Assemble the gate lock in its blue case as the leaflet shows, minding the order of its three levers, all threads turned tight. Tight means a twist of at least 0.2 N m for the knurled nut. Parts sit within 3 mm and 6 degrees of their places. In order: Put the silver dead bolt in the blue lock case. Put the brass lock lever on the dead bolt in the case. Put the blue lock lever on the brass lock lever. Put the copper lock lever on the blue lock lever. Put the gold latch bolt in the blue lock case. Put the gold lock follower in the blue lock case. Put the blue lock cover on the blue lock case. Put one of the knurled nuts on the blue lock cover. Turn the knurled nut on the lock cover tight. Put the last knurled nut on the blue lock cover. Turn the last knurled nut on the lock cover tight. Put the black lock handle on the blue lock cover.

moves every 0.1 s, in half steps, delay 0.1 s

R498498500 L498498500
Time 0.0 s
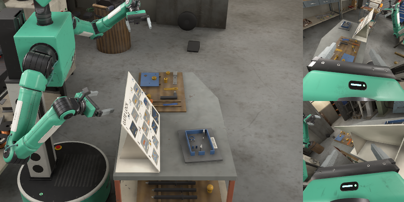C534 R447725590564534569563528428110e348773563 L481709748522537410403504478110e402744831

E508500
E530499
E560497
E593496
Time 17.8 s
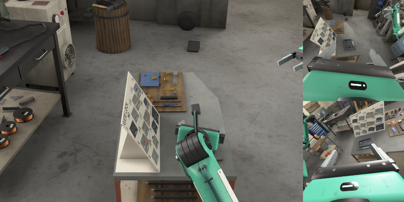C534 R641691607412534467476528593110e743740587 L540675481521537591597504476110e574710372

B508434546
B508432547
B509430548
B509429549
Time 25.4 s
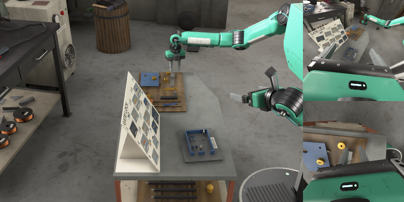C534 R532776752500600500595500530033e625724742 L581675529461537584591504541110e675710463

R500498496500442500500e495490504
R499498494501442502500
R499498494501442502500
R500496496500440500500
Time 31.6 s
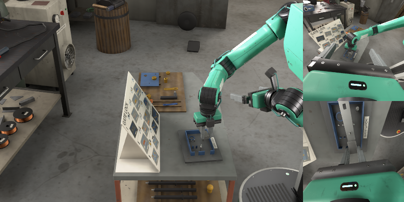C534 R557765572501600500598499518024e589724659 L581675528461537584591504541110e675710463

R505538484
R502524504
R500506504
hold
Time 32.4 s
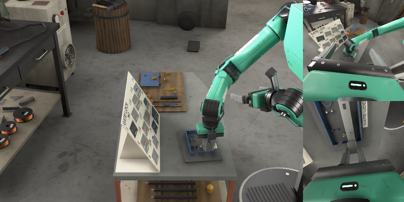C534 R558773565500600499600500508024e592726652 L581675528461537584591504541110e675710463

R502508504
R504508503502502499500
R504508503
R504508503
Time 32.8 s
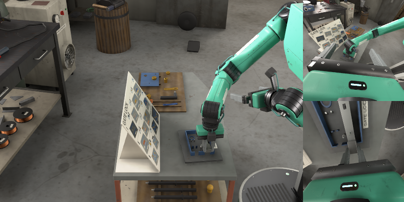C534 R559775565500600501600499508024e592726651 L581675528461537584591504541110e675710463

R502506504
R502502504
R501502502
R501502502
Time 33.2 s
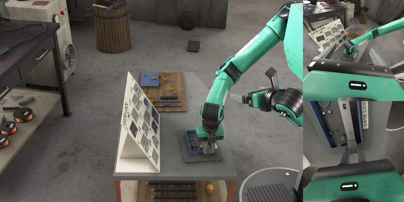C534 R559777565501600501600499507024e593727651 L581675528461537584591504541110e675710463

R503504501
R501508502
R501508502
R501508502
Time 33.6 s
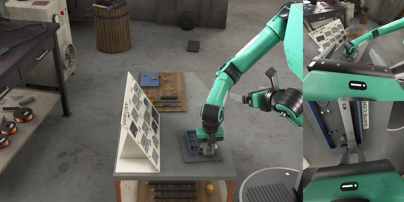C534 R559779565501600501600499507024e593727651 L581675528461537584591504541110e675710463

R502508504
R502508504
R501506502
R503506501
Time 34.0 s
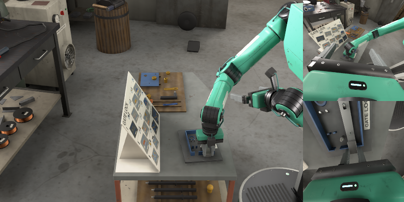C534 R559781565501600501600499507024e594728651 L581675528461537584591504541110e675710463

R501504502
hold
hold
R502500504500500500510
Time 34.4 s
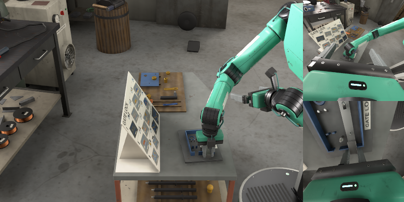C534 R559782565501600501600499507024e594728650 L581675528461537584591504541110e675710463

hold
hold
R501484502
R503462501
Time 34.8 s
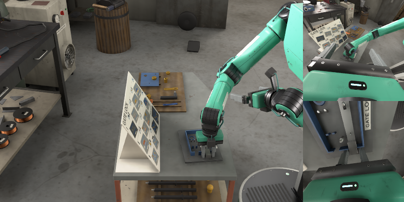C534 R559782565501600501600499507034e594728650 L581675528461537584591504541110e675710463

R501444506498496501500
R499434516498490501507
R492440542489474505500
R485454574475450512500
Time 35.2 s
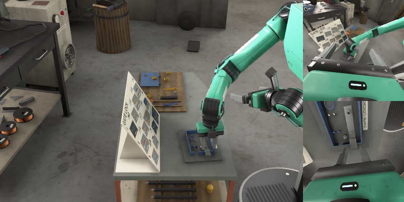C534 R558770567499600499599501514041e591725653 L581675528461537584591504541110e675710463

R484472590464438522500
R485482588459436534500
R487490582459436543500
R486494576464440549500
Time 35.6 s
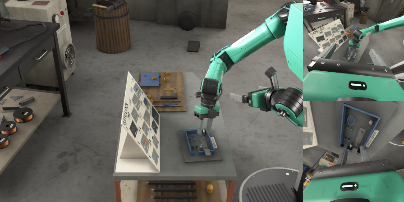C534 R554764586486594470580529553041e590727684 L581675529461537584591504541110e675710463

R486498576474442555500
R485498579487442560500
R484498581503442561500
R485500583519442557500
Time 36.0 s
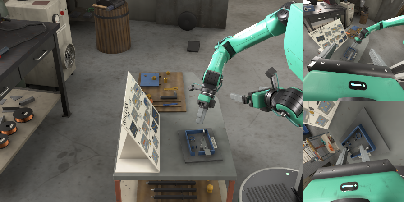C534 R551764603469578446529562573041e600725716 L581675528461537584591504541110e675710463

R484500581531442554500e501436571
R486500580536442551500e497432562
R486500580538442550500e501434555
R485500579540442549500e504438549
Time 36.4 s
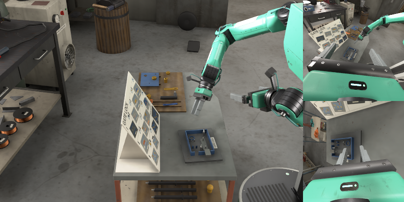C534 R547764621461576449470542586041e602712733 L581675528461537584591504541110e675710463

R485500579542442549500e506440544
R487500578543442546500
R486498576544442545500
R484500577546442544500
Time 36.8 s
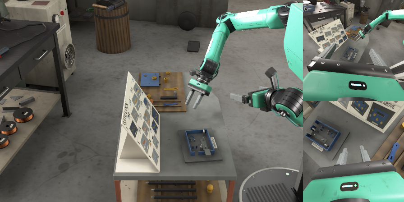C534 R544764638454577455427496568041e604698744 L581675528461537584591504541110e675710463

R484500577547442541500
R484498577547442541500e512448530
R485498579549442541500
R486500580552442537500
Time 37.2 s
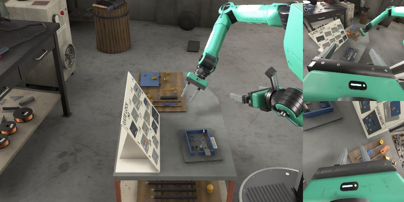C534 R540764655448576461415452521041e607687751 L581675528461537584591504541110e675710463

R486500580554442533500
R486498580556440528500
R485498579557442516500
R484500577558444500500e482444495
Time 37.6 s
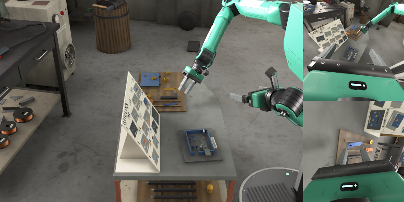C534 R537764670446578468429437468041e612678757 L581675529461537584591504541110e675710463

R484502572556444488500e468440485
R484500568551446477500e463448478
R489502568545446469500
R488506571540444463500
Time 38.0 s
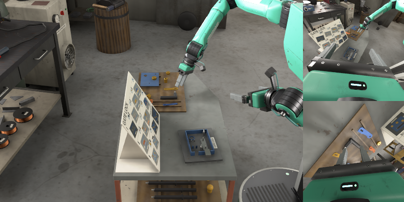C534 R533764689466593485454470417041e607666755 L581675528461537584591504541110e675710463

R487510573534442461500
R486524576523440464500
R486538576514442473500
R492546551508462485500
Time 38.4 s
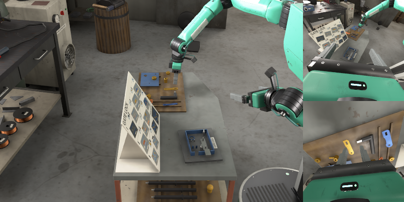C534 R530769705495600498491497400041e599663749 L581675528461537584591504541110e675710463

R498542519
R502524504502496499500
R502506499
hold
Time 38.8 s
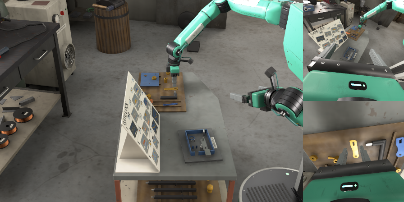C534 R529776710500600500503500400041e596667745 L581675529461537584591504541110e675710463

hold
R504516498
R504534498e496530493
R503536501
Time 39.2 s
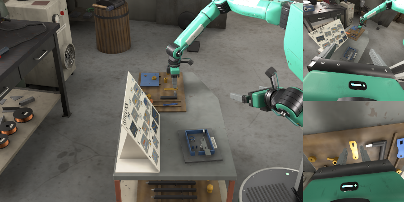C534 R529779710500600500504500400041e595668745 L581675529461537584591504541110e675710463

R504528503
R502514499
hold
hold
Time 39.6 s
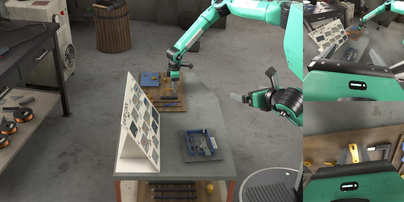C534 R529783710500600500503500400040e595673744 L581675528461537584591504541110e675710463

R503504501498500501472
hold
hold
hold
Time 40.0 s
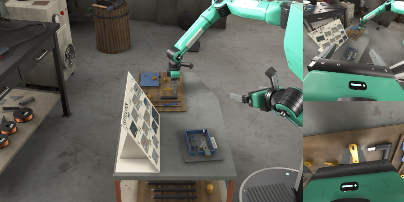C534 R529783710499600500503500400023e595673744 L581675529461537584591504541110e675710463

hold
hold
R502482499
R504458494500502500500
R508442471500508500500
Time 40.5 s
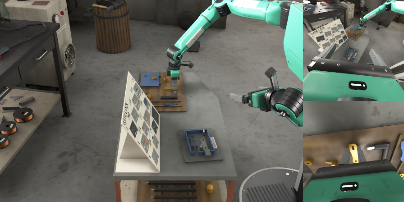C534 R529781710499600500503500400023e596672745 L581675529461537584591504541110e675710463

R516440441500516500500
R522454409502524499500
R527472387501532497500e464486464
R529484377499538498500e457494454
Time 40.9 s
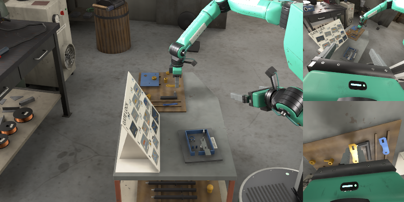C534 R532770694500600500488500401023e595667745 L582675529461537584591504541110e675710463

R530492376500542500500e454498447
R531494378500544500500e453504441
R529492379500546500500e452504434
R530494376500548500500e450504425
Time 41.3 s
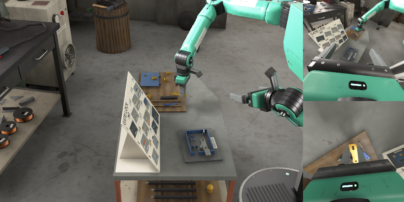C534 R538769667500600501457501410023e586666734 L581675528461537584591504541110e676710463

R530496376500548500500 Le496502500
R529492377500548500500e458510418
R531494378501548502500
R532498379501548502500
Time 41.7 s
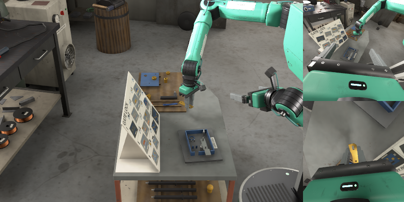C534 R545768639500600501427501431023e575667716 L581675528461537584591504541110e675710463

R529494377498548501500
R529494379498546501500
R529496379500544500500e479516390
R529500379500542500500e486514389
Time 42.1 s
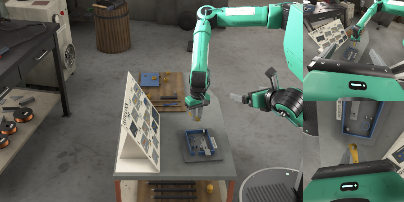C534 R551767611500600501408501461023e568671695 L581675528461537584591504541110e675710463

R528504379499540503500
R528518388499534503500
R524530404498526501500
R515538444498516501500
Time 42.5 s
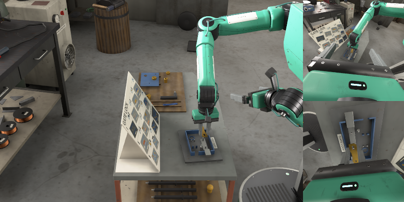C534 R557770585500600501401500489023e567676671 L581675528461537584591504541110e675710463

R505540482
R501524502
R502506504
hold
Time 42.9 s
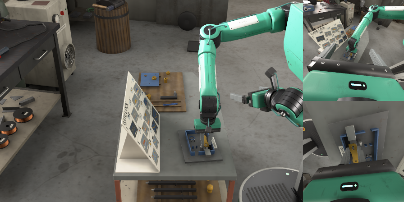C534 R558777580500600501400500494023e568682662 L581675528461537584591504541110e675710463

hold
R501498502
R498500501
R497500499
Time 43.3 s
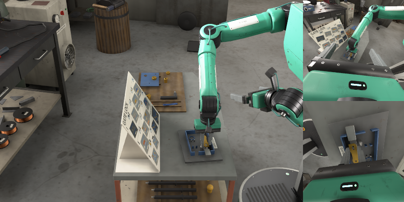C534 R558777580500600501400500493023e568682662 L581675528461537584591504541110e675710463

R500502500
R501504502
R501504502
R503504501
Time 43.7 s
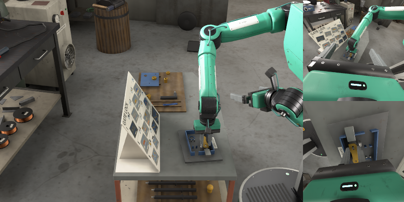C534 R557778579500600501400500493023e569683662 L581675528461537584591504541110e675710463

R503506501
R501508502
R501508502
R503510501
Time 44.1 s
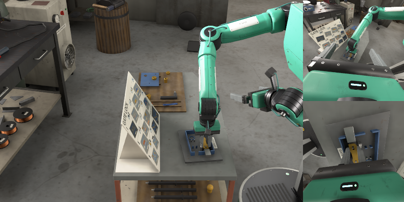C534 R557780579500600501400500493023e569684661 L581675528461537584591504541110e675710463

R503510501
R501506502
hold
hold
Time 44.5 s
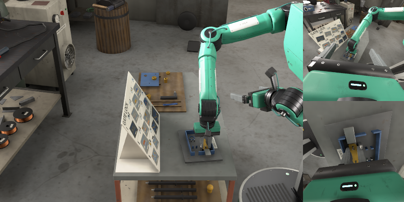C534 R557782579500600501400500493023e569685661 L581675528461537584591504541110e675710463

hold
R501498502
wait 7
R503498501500500500510
R503498501500500500506
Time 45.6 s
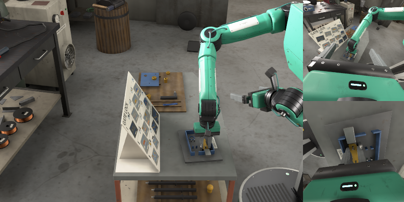C534 R557782579500600501400500493023e569685661 L581675528461537584591504541110e675710463

hold
R502498504
R502494504
R499480503
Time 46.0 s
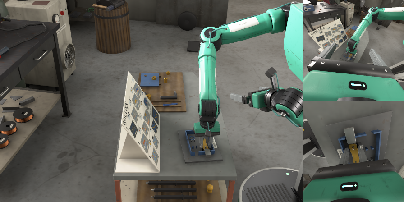C534 R557782579500600501400500493029e569685661 L581675528461537584591504541110e675710463

R499462503
R499446507500498500500
R495438518496492502511
R479446548484478508500
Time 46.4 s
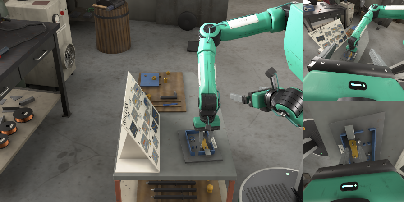C534 R557773580500600500400500492029e568681663 L581675528461537584591504541110e675710463

R464462580469466518500
R458476592457460530500
R461486588451456542500
R464492585459456552500
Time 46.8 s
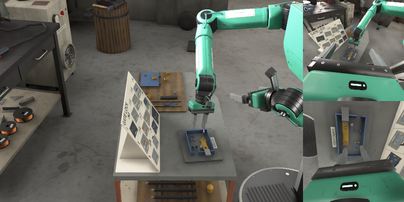C534 R549765596485595473408477469040e568674690 L581675529461537584591504541110e675710463

R462494586468456558500
R459496594489454559500
R454498605511452559500e541480583
R449496610530450552500e528460557
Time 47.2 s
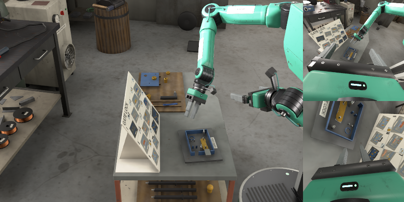C534 R540764617462577450443437447040e579678721 L581675528461537584591504541110e676710463

R448496608540450541500e524462544
R458500592539456521500e505446515
R467502574535462503500e480414477 Le496500500
R471500563535466494500e468394449
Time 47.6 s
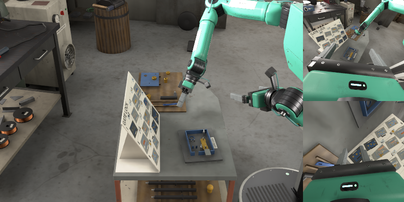C534 R530764639460581456483447417040e584668731 L581675529461537584591504541110e675710463

R471496559529472490500e473420449
R476498547519476489500e488468475
R482500540512478488500e503510505
R485502538511478486500e506542517
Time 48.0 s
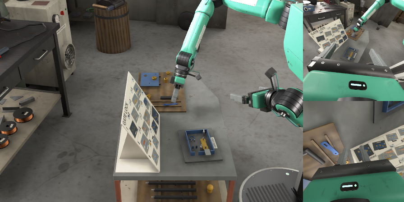C534 R523764650474590465498463407040e580653724 L581675528461537584591504541110e675710463

R485502537511476486500e506550517
R483506542509474487500e506554513 Le495502503
R475520559506468486500e507572510
R471534568504466489500
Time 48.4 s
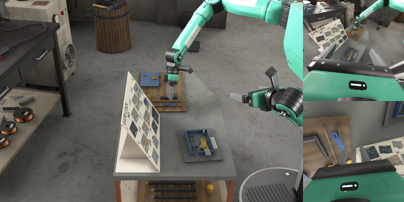C534 R519766660491594468513470406040e582662729 L581675528461537584591504541110e676710464

R480540545502478495500
R493538517
R501520502
R502504499
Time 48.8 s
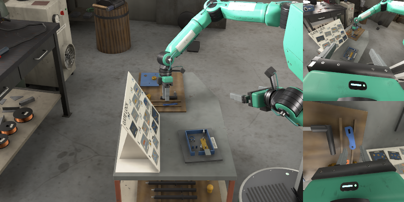C534 R515774668500595469524470408040e582673728 L581675529461537584591504541110e675710463

R503498501
hold
hold
R503502501
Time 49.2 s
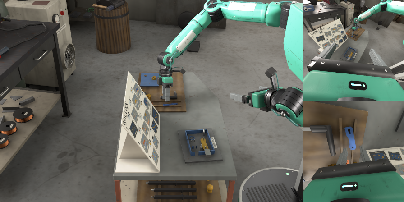C534 R515774668499595469524470408040e582673728 L581675528461537584591504541110e675710463

R504516498
R505530496503500501500
R505532496
R503524496
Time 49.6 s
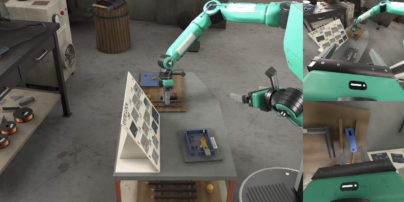C534 R516779667499595470524471407040e582675727 L581675528461537584591504541110e675710463

R502514499
R502504499
R502504499500500500472
hold
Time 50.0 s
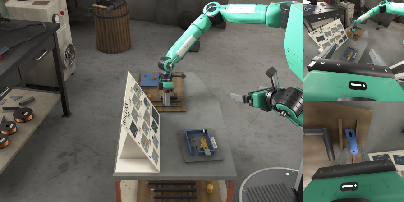C534 R516781667499596471524472407039e581677725 L582675528461537584591504541110e675710463

hold
hold
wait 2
R503478501
R506456495499502498500
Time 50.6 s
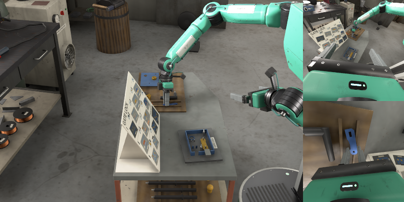C534 R516782667499596471524472407023e581678725 L581675528461537584591504541110e675710463

R520446468500516496500
R535450436502532490500e486452485
R549462414506548486500
R555474399509558482500
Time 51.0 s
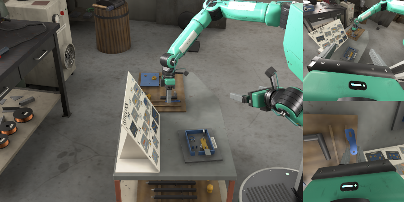C534 R520772659499596471511471405023e581669726 L581675529461537584591504541110e675710463

R558484396514566482500
R557490398516572483500e462476418
R557492398517576485500e468492416
R560494399515578486500e471502414
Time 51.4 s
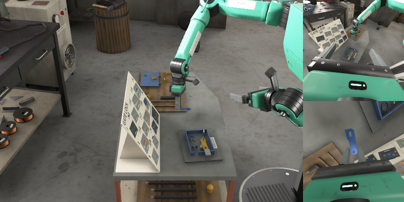C534 R531768636499598481461482410023e573660711 L581675528461537584591504541110e676710463

R559494398517578489500e473500400
R556494397516576492500
R559500398513572496500
R557504398510568497500
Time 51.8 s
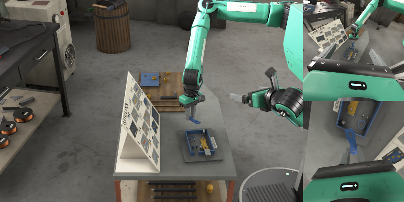C534 R544767613500600494416497446023e567659689 L581675528461537584591504541110e675711463

R554518406508560498500
R546532422504548500500
R526538454500526500500
R511536486500508500500
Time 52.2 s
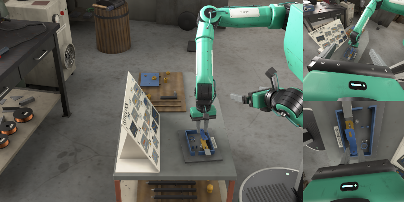C534 R555772592500600501401500488023e566663667 L581675528461537584591504541110e675711463

R503522501498502501500
R502506504
R502498504500500500500
hold
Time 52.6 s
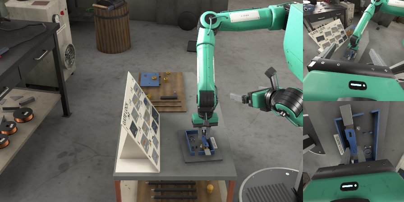C534 R556777590500600500400500492023e566667664 L581675528461537584591504541110e675711463

hold
R501500502
R500502500
R503504501
